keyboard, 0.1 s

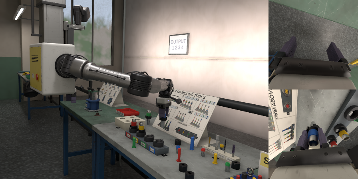R 184 311 1305, 0 100 0, -55 0 -84, 30. L -489 339 1782, 0 100 0, 59 0 -81, 94. Base. Camera 458, 0 13 99, 100 -4 0

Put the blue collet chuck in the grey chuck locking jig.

R> a3 r8 s15 q4 x9
